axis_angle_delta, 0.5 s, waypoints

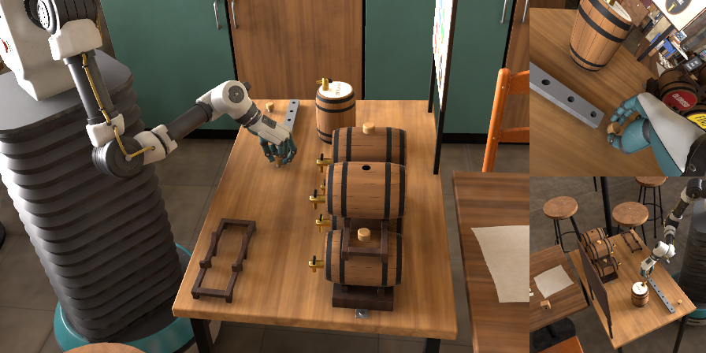R 376 -400 29, 0 -1 -100, 66 -75 0, 20, tips 15 28 124, 24 63 126, 6 64 125, -10 40 66, -22 39 59. Base. Camera -380 -1396 918, 46 65 -60, 77 -63 -10

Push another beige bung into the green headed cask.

position: 0.0 0.0 0.0; gripper: 0.2; thumb: 0.1 1.1 -0.3; index: -0.1 -0.6 -0.2; middle: 0.0 -0.4 -0.1; ring: 0.0 0.0 -0.3; little: 0.0 0.0 -0.2
base: 0.0 0.0 0.0
